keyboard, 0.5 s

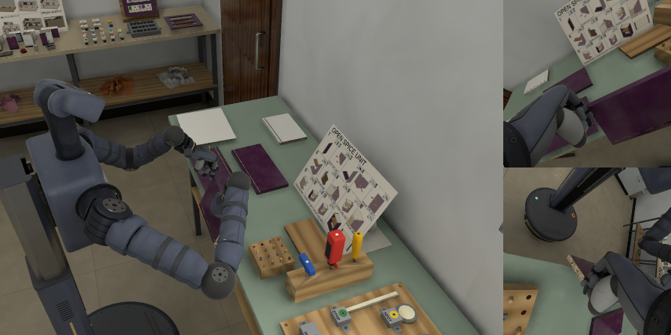R -63 1098 1092, 35 88 32, -94 32 14, 0, tips 21 44 80, 18 46 123, 6 43 74, -10 40 66, -22 39 60. L -148 1098 1304, 7 99 -15, -92 0 -40, 0, tips 21 -44 80, 17 -51 125, 6 -43 74, -10 -40 66, -22 -39 60. Base. Camera 2086, 0 63 78, 100 -1 0

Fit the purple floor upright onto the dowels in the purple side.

R> a7 s3 index 1 -7 -1 L> a7 s3 index 1 1 0
